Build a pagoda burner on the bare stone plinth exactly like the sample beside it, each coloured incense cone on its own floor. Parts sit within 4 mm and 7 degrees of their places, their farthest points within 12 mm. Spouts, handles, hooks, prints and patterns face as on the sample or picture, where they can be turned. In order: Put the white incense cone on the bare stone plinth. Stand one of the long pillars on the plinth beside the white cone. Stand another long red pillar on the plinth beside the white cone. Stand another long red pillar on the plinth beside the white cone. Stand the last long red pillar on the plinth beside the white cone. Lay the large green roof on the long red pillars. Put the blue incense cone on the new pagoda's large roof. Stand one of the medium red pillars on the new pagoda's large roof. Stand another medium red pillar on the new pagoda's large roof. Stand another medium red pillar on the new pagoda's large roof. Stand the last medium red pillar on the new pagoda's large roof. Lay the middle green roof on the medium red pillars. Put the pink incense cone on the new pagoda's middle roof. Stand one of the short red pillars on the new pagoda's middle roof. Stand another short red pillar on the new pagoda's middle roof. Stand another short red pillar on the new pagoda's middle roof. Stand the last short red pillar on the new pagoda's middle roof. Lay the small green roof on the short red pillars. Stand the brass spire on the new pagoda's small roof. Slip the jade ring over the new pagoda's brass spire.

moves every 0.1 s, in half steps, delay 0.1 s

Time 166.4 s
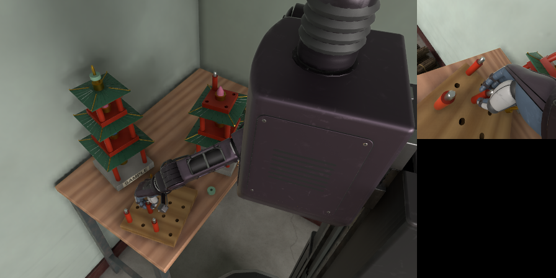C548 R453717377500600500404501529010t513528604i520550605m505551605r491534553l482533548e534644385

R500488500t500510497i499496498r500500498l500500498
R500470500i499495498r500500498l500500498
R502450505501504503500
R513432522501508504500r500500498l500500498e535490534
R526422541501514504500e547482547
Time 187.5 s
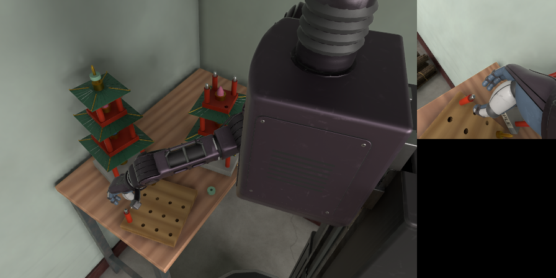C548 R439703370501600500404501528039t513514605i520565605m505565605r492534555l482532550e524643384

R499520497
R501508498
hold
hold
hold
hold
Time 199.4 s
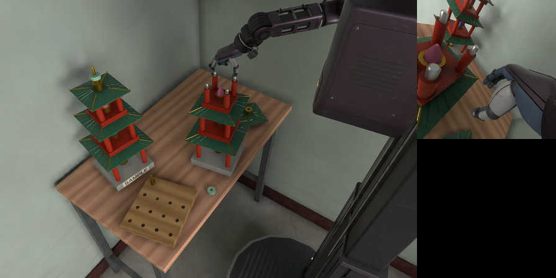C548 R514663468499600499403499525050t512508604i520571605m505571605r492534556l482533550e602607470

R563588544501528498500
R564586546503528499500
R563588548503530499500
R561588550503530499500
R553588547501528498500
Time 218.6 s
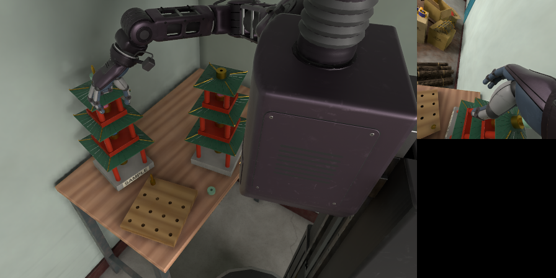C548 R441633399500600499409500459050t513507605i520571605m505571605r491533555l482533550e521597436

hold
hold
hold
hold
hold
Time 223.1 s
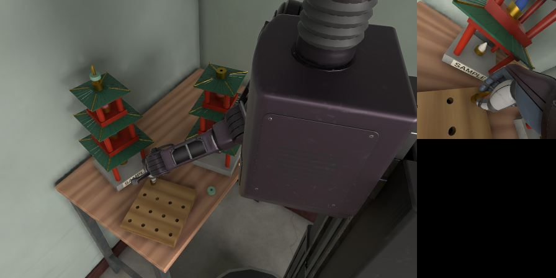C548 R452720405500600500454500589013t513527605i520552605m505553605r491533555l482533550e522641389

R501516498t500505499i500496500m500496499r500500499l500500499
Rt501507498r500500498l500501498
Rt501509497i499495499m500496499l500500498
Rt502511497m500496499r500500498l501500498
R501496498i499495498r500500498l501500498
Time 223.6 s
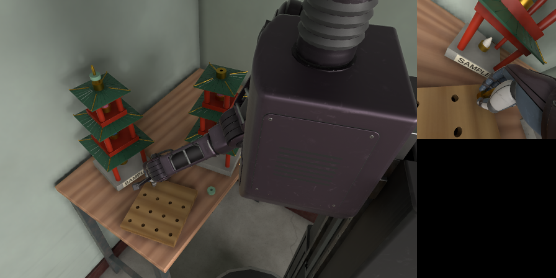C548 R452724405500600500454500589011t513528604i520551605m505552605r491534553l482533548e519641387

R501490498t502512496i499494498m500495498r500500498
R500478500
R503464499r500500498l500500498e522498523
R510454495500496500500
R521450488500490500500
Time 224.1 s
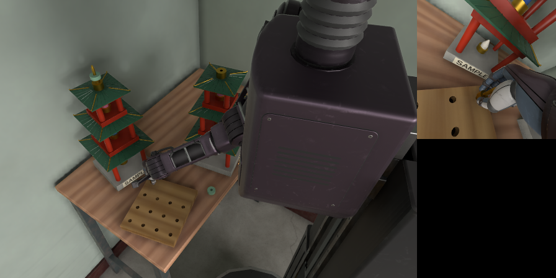C548 R452720405500600500455500589010t513529604i520551605m505552605r492534550l482533545e521641389

R537450481500486500500r500501498l500501499
R551454476500486500500
R567458469500484500500
R577464464500482500500
R588468457500480500500e586480527
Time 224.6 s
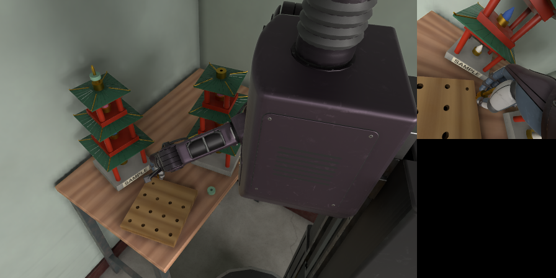C548 R462709400500600500446500584010t513529604i520551605m505552605r492535548l482534544e537640396

R594474453500480500500e587474525
R599482449500480500500e584472520
R603490446501478498500
R601498443500478500500
R598502442500478500500
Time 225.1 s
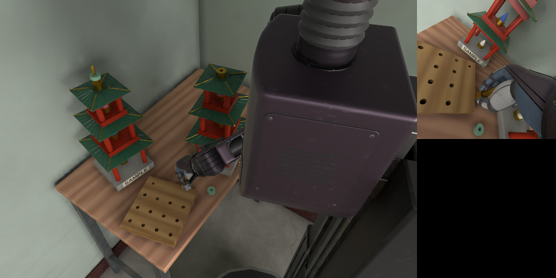C548 R485703389500600500432500573010t513529604i520551605m505552605r492535548l482534544e558635401

R592504444500478500500
R584506450501480498500e551472501
R566508460500484500500
R547510470500490500500
R526510482500494500500
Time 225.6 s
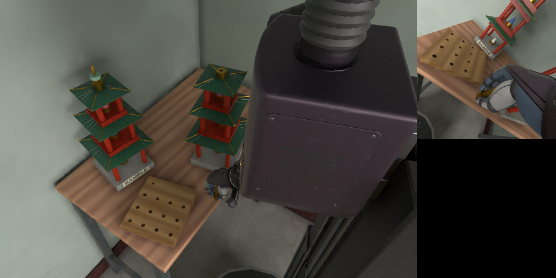C548 R507704377500600500420500561010t513529604i520551605m505552605r492535548l482534544e572628400

R512508490
R503504497501498498500t501510497i498493498r500501499l500501499
R501502498
hold
hold
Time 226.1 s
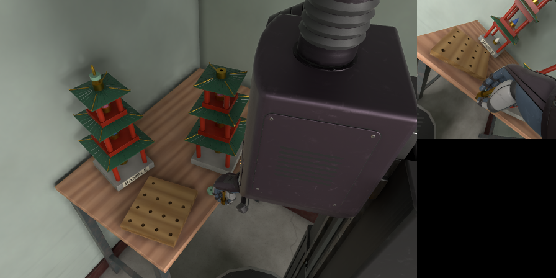C548 R511705375500600500419500558011t513528604i520551605m505552605r492535547l482535543e575627399

hold
R496500499
hold
R496500499
R496500499
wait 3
B500500497
B499499487
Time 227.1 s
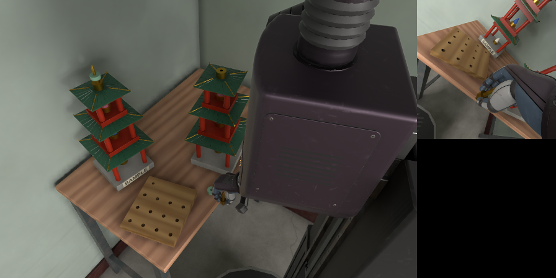C548 R510706375500600500419500558011t513528604i520551605m505552605r492535547l482535543e574628399

B497498473
B496498458
Ri499492497m500496499r500501500 B494497445
B494496436
B493496429
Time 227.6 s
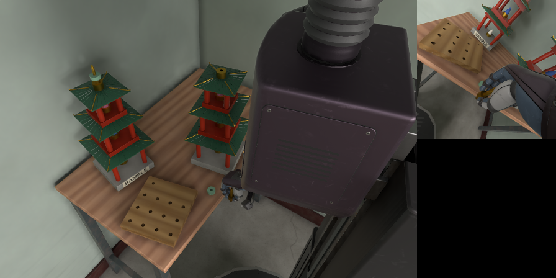C548 R518706379500600500426500567011t513528604i520551605m505552605r492536547l482535543e584628396

Rt501509498i498494498m500497499 B493496425
Rt500507498i499495498 B492496425
Rm500498499 B492496427
B493497433
B494497441
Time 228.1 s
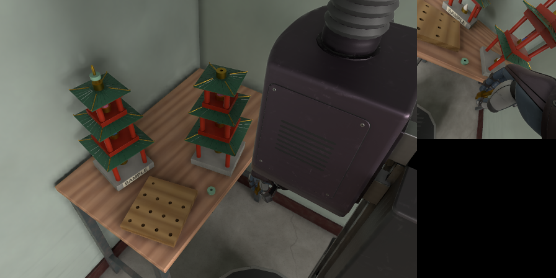C548 R539706384500600500446500584011t513527604i520551605m505552605r492536547l482535543e607628383

B495497452
B497498464
R497500501 B498499478
hold
hold
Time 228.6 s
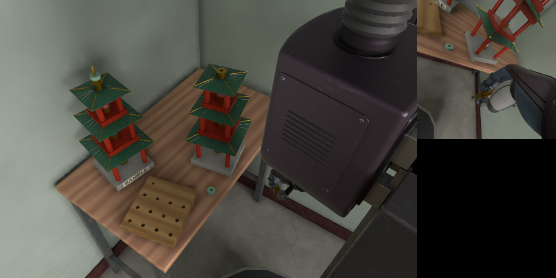C548 R551706384500600500461500592011t513528604i520551605m505552605r492536547l482535543e618628372

hold
hold
hold
R496496501t502508498
R490488503500496500500
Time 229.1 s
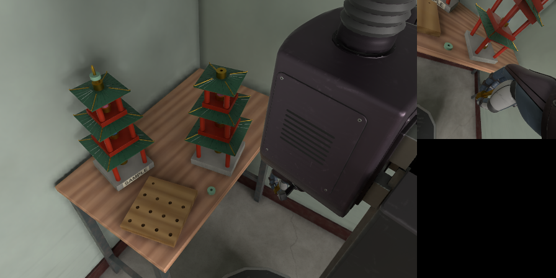C548 R551705385500600500461500592011t513528604i520551605m505552605r492536547l482535543e619628372

R479476512500492500500
R465462519500484500500
R452448527499476502500
R444440531498470506500
R450446527498470506500
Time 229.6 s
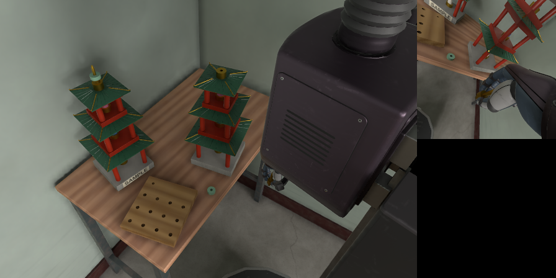C548 R544697389499600500450500586011t514528604i520551605m505552605r492536547l482535543e618627377

R459458519498474506500t501509497i498494498m500497499
R467464516498476506500t501510497m500496499
R469466514498478506500t501511497i498493498
R469466514500478506500
R470466513500480506500
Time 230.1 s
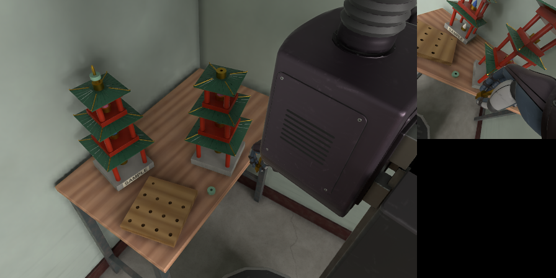C548 R535687393495600498433498574011t514528604i519551605m505552605r492536547l482535543e617624389

R470468513498480506500t501511496
R470468513498478506500e490482545
R470466513501478504500e489480547
R469464510501478504500
R467462509498478506500
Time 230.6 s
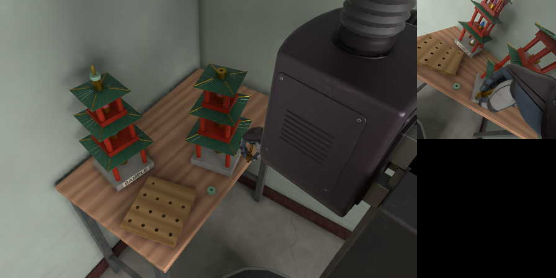C548 R528679396491600496421495561011t514528604i519551605m505552605r492536547l482535543e615620399

R466458511498478506500
R457440514500472506500
R446422521502468507500
R439406527502470505500
R442398537506476502500
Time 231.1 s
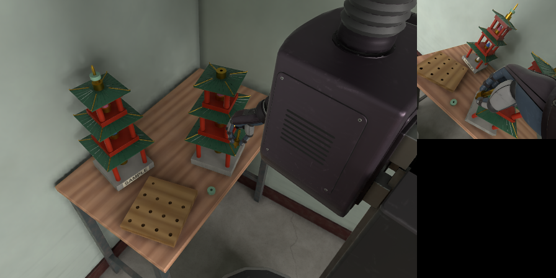C548 R518665400487599494409491541011t514528604i519551605m505552605r492536547l482535543e610615410

R451396548508484496500
R461400560509492493500t500510497
R472404573509498488500
R483410583509504486500
R490418592509504486500
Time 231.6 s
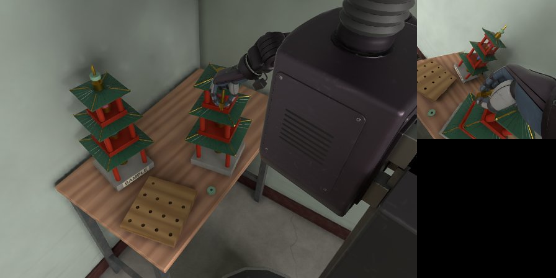C548 R509641414493600499405493532011t513528604i519551605m505552605r492536547l482535543e600606424

R493426595509504488500
R498440593508498490500
R501456585505494491500
R502484565504492495500
R501506543503494499500
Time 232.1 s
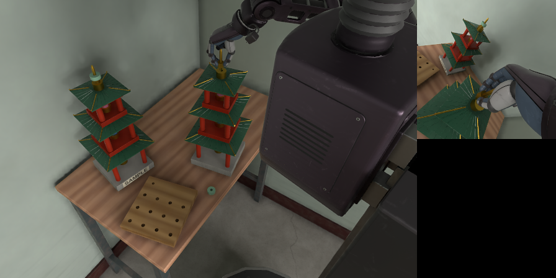C548 R508626437502600505405500531011t513528604i519551605m505552605r492536547l482535543e596595431

R501518520
R501516504500498500500t500508498i499493498
R499510497t500507498i499494498m500497499
hold
Ri499495498
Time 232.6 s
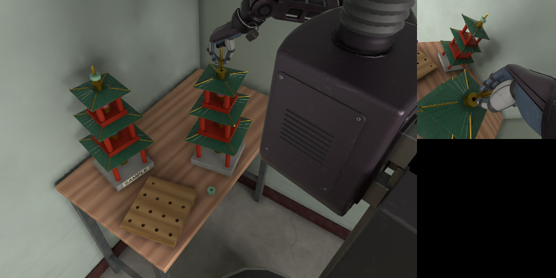C548 R508629441502600505404500528011t513527604i519551605m505552605r492536547l482535543e596595431

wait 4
R499498496
hold
R499498496
hold
hold
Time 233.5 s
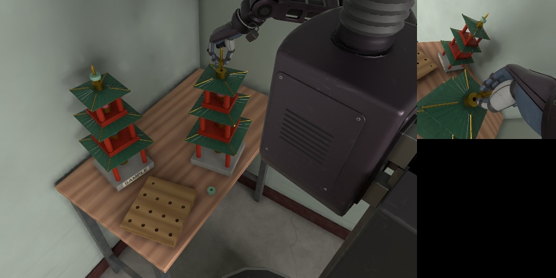C548 R508629441502600505404500528011t513527604i519551605m505552605r492536547l482535543e596595431

R501500496503500499500
R502502494504500499500
R502504494
R499508496
R499510497
R498512499
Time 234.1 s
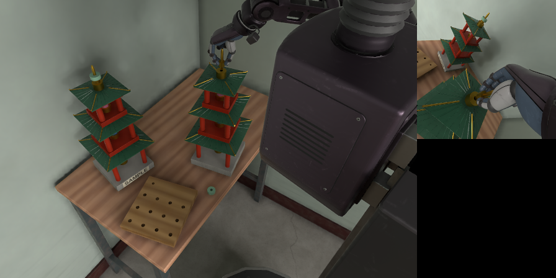C548 R509630440502600507404500528011t513527604i519551605m505552605r492536547l482535543e597595431

R498508499
R499504497
hold
hold
hold
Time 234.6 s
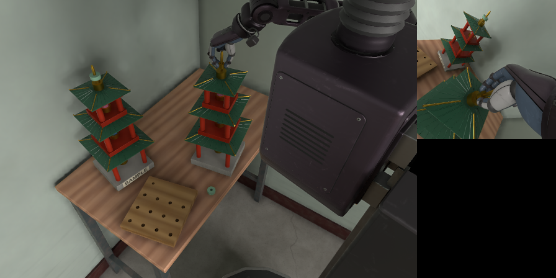C548 R509632441502600507404500528011t513527604i519551605m505552605r492536547l482535543e597596430

R500510500t500512496i499493498m500495498
R500520500t501513496
R498526499t501514495i499492497m500494497
R499526497t501516494i499491497m500493497
Rt502518493i499490496m500492496
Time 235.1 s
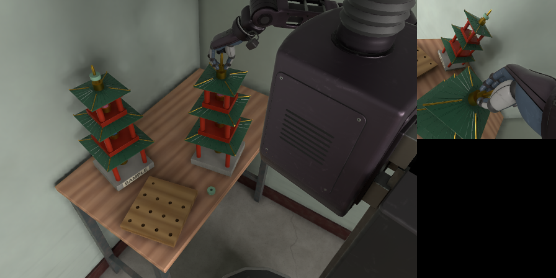C548 R509634441502600507404500528010t513528604i519551605m505552605r492536547l482535543e597596430

R500512500t502520492i498490496m500491496
Ri498490496
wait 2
R498506499t501510497i499495499m500495499
R498502499t499500500i499500500m500499500
Rt500498500i500502500m500502500
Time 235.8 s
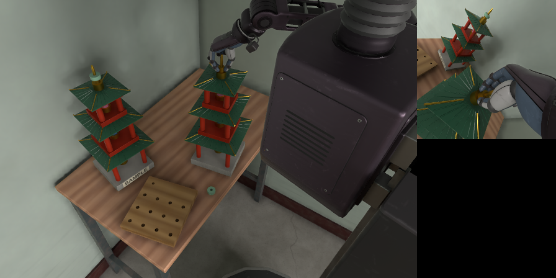C548 R509635441502600507404499528010t512528604i520550605m505552605r492536547l482535543e597597430

R498500499t500496500i500504500m500504500
R500494500t500489500i500511500m500511500r500500501l500500501
R498486499t501488500i500514501m500511500r500497503l501497503
R498468499t501492500i500510500m500506500r500499504l500499503
R497450497i500503500r500499503l500499505
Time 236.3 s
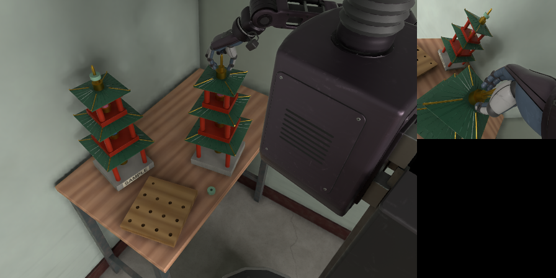C548 R509634441502600507404500528033t512517604i520562605m505563605r492534549l482534545e597596430

R496436492r500501504l500499504
R493440483
R486474461500502500500l501500502e487494508
R477516439499502502500r500500502e482506504
R474554425499500502500e482524498
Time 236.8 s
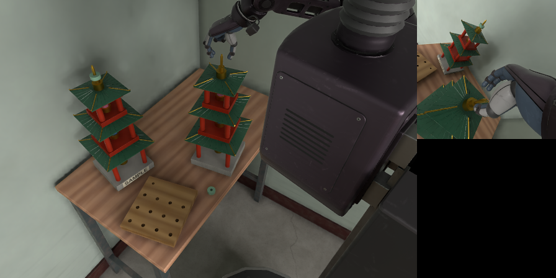C548 R507623436502600507404500529035t513515604i520563605m505563605r492535554l482533549e595593432

R473572420499496504500e480540491
R477584422499494504500r500499501
R478592424501492504500
R481598429501492504500
R484602437501494504500
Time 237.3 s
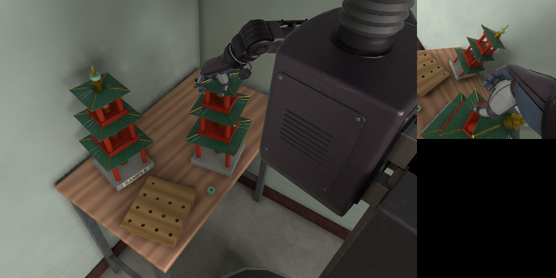C548 R502643418499600507403497525035t513515604i520563605m505563605r492534555l482533550e590604429

R488606445
R490610450499502502500
R493612455497506501500
R496614463496512501500
R500616470496518499500
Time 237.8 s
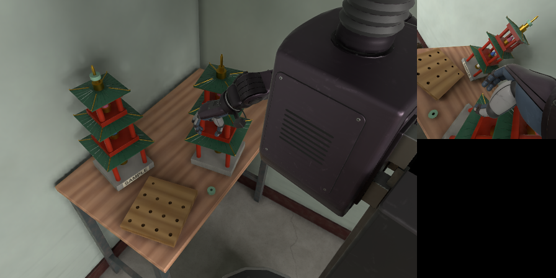C548 R499669406497600506404495526035t513515604i520563605m505563605r492534555l482533550e588620419

R504618476497522497500
R505618481497524497500
R505618485496526499500
R506612489496524499500
R507608492496522499500
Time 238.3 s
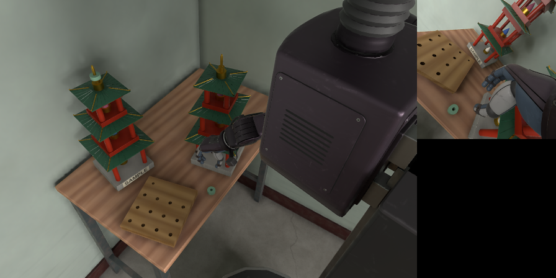C548 R500698401499600502410498544035t513515604i520563605m505563605r492534555l482533550e586633403

R506598496498518499500
R506592496498514499500
R503572497498510499500
R501556498
R500532500
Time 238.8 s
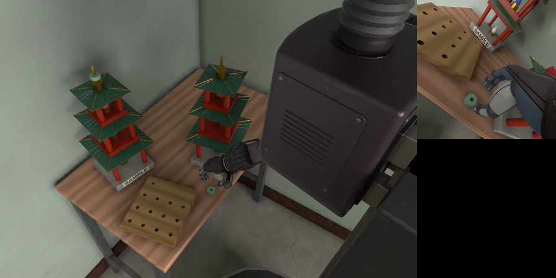C548 R502720400500600500416500555035t513515604i520563605m505563605r492534555l482533550e580641390

R500518500
hold
R498502499
hold
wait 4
R499500502
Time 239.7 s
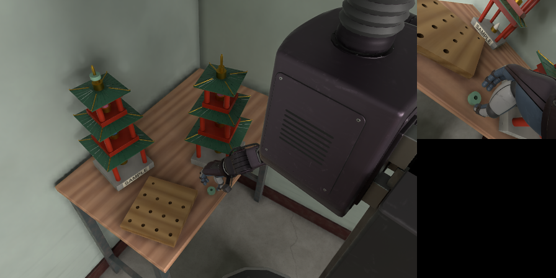C548 R502723400500600500417500555035t513515604i520563605m505563605r492534555l482533550e578642388

hold
hold
hold
R498516495
R494530494e477506487
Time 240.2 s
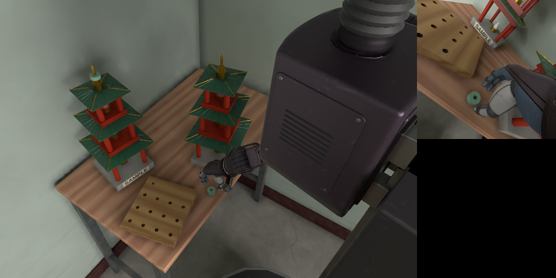C548 R502723401500600500417500555035t513515604i520563605m505563605r492534555l482533550e578642388

R494536494e471506485
R496530499e477504487
R499520497e484504490
R501510498e493502495
R499504497e496502499
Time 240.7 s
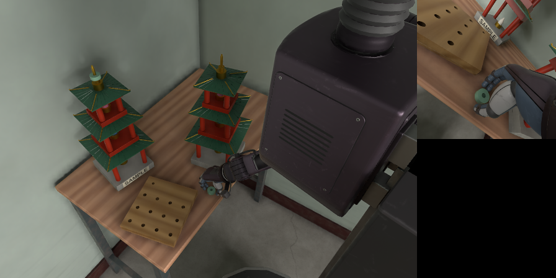C548 R502730400500600500417500555035t513515604i520563605m505563605r492534555l482533550e573643385

Re498502499
R498500499
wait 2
R498500499502502501500t500505500i500496500m500495500
R498502499
Ri500496500m500495500
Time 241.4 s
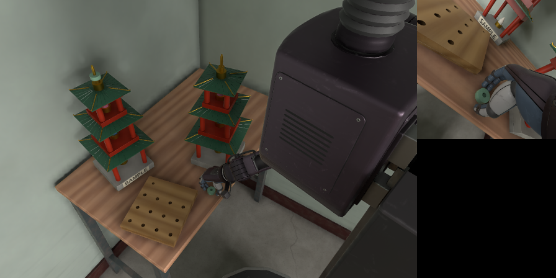C548 R502731400500600500417500555033t513516604i520563605m505562605r492534555l482533550e572643385

Rt500504500i500496500m500495500
Ri500496500
R500500500t500504500i500496500
R500496500t500505500
R498490499t500504499i500500499m500498499
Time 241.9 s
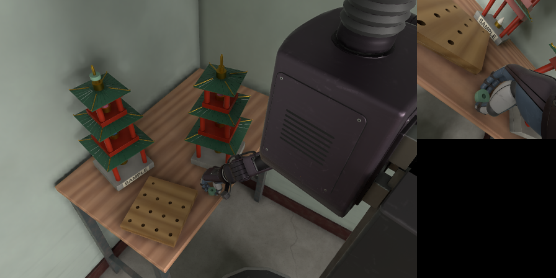C548 R502731400500600500417500556023t513520604i520556605m505556605r492534555l482533550e572643384

R497474501500498500500t500507498i500498499m500495498r500500498l500500498
R497458501
R497438501500494500500t500507499i500497500r500500497
R496426501499492502500l500500498
R493410502499488502500t500507499m500494499r500500498e537472556
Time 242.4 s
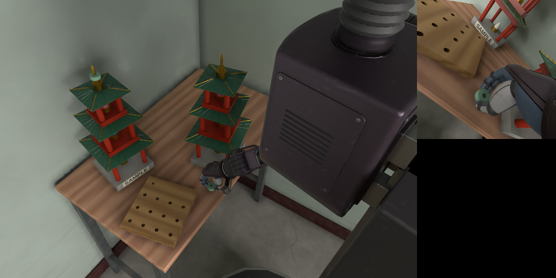C548 R501723400500600500416500555021t513521604i520555605m506556605r492534553l482533548e577642388

R492402505497484503500t500509498i499497499m499494498r500500498l501500498
R491394507496478505500t500510497i499496499r500500498l501501498
R490388511496476505500t500511497m500493497r500500498
R487382512496474505500r499500498l500500498
R486380514496474505500r499500498l500500498
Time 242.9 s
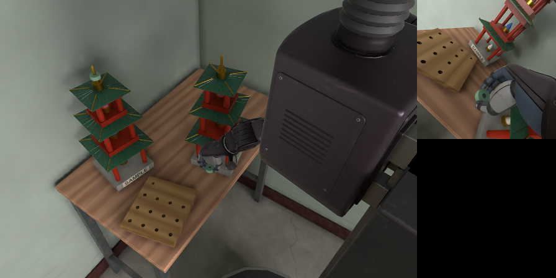C548 R500699402497600498409498542020t513522604i520555605m505555605r492534550l483534545e585633403

R488378517495476507500e510434574
R489378517496480505500
R493378519497486503500r500501499l500501499
R497380520
R502382529501500498500
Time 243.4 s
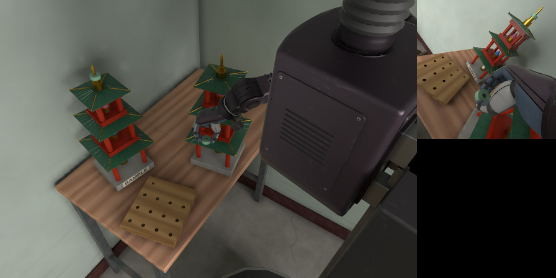C548 R497669406493600495403495525020t513522604i520555605m506555605r491534548l482534543e588618420

R510384538501504496500
R515390548504510495500
R520394556504514495500r500501499
R522398563505518493500
R523402566505518493500
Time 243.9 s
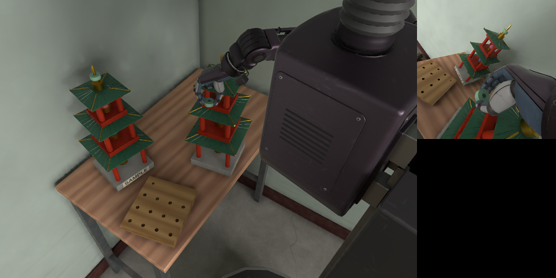C548 R500642416496600497405497530020t513522604i520555605m506555605r492535547l482535543e590604429

R524406568504516495500t500506499i500498500m499495499r500501500e518434521
R524414570504514495500e522424521
R524426570e525432513
R521444561501504496500m500495498e521452506
R516476544501502498500
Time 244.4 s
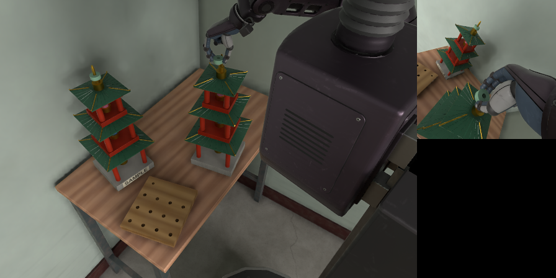C548 R506620434500600500409500541021t513521604i520555605m505555606r492536547l482535543e594588434

R508506524
R503518510
R499516502
hold
hold
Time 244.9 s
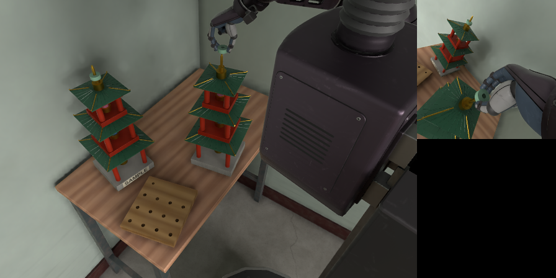C548 R509619441500600500409500542021t513521604i520554605m505555605r492536547l482535543e596586434

hold
hold
hold
R498498495
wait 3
R498506499501500503500
